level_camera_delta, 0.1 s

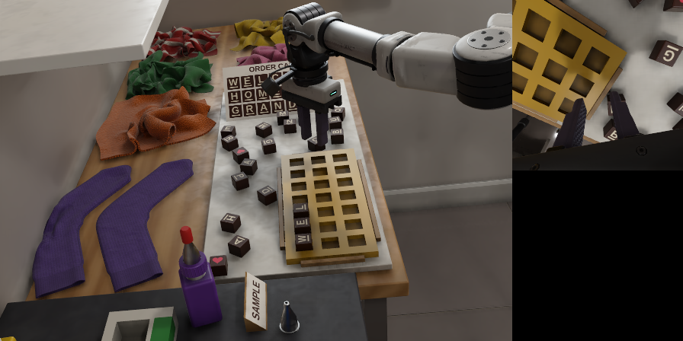R 38 606 1053, -1 100 0, -68 0 73, 31. Camera 671, -7 54 84, 99 12 0

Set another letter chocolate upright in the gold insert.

R506507532501515499500
